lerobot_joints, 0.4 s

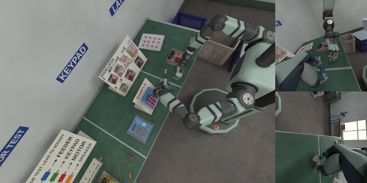R joints 120 -12 15 97 -32 1 -100, 476 83 23, 45 18 -87, -39 92 -1, 8, tips 13 24 104, 13 51 105, 5 38 53, -9 36 47. L joints 112 56 56 92 34 -44 -87, 481 203 109, -32 -28 -91, -52 85 -8, 0, tips 14 -33 90, 17 -42 91, 6 -37 57, -9 -35 50. Torso joints 658. Base. Camera 321 608 1093, 33 -24 -91, -86 -48 -19
{"right_j1.pos": 119.5, "right_j2.pos": -11.7, "right_j3.pos": 15.5, "right_j4.pos": 96.6, "right_j5.pos": -32.0, "right_j6.pos": 0.7, "right_j7.pos": -100.4, "right_grip.pos": 10, "right_thumb_x.pos": 12.6, "right_thumb_y.pos": 24.0, "right_thumb_z.pos": 104.1, "right_index_x.pos": 12.9, "right_index_y.pos": 51.4, "right_index_z.pos": 105.4, "right_middle_x.pos": 5.5, "right_middle_y.pos": 37.9, "right_middle_z.pos": 52.8, "right_ring_x.pos": -8.7, "right_ring_y.pos": 36.2, "right_ring_z.pos": 46.8, "left_j1.pos": 111.7, "left_j2.pos": 55.7, "left_j3.pos": 56.3, "left_j4.pos": 91.9, "left_j5.pos": 33.7, "left_j6.pos": -44.4, "left_j7.pos": -86.9, "left_grip.pos": 0, "left_thumb_x.pos": 14.0, "left_thumb_y.pos": -32.9, "left_thumb_z.pos": 90.0, "left_index_x.pos": 16.7, "left_index_y.pos": -42.1, "left_index_z.pos": 91.2, "left_middle_x.pos": 5.8, "left_middle_y.pos": -37.2, "left_middle_z.pos": 56.7, "left_ring_x.pos": -8.5, "left_ring_y.pos": -35.3, "left_ring_z.pos": 50.4, "t1.pos": 658.5, "forward.pos": 0.0, "left.pos": 0.0, "turn_left.pos": 0.0}

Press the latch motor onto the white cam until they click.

{"right_j1.pos": 117.7, "right_j2.pos": -10.0, "right_j3.pos": 17.3, "right_j4.pos": 96.2, "right_j5.pos": -29.6, "right_j6.pos": 0.6, "right_j7.pos": -102.5, "right_grip.pos": 0, "right_thumb_x.pos": 13.0, "right_thumb_y.pos": 34.8, "right_thumb_z.pos": 101.2, "right_index_x.pos": 14.9, "right_index_y.pos": 40.6, "right_index_z.pos": 102.3, "right_middle_x.pos": 5.4, "right_middle_y.pos": 38.0, "right_middle_z.pos": 52.7, "right_ring_x.pos": -8.6, "right_ring_y.pos": 36.2, "right_ring_z.pos": 46.8, "left_j1.pos": 111.7, "left_j2.pos": 55.7, "left_j3.pos": 56.3, "left_j4.pos": 91.8, "left_j5.pos": 33.7, "left_j6.pos": -44.4, "left_j7.pos": -86.9, "left_grip.pos": 0, "left_thumb_x.pos": 15.2, "left_thumb_y.pos": -35.4, "left_thumb_z.pos": 89.0, "left_index_x.pos": 16.8, "left_index_y.pos": -40.5, "left_index_z.pos": 90.3, "left_middle_x.pos": 5.8, "left_middle_y.pos": -37.2, "left_middle_z.pos": 56.8, "left_ring_x.pos": -8.5, "left_ring_y.pos": -35.2, "left_ring_z.pos": 49.9, "t1.pos": 659.2, "forward.pos": 0.0, "left.pos": 0.1, "turn_left.pos": 0.0}
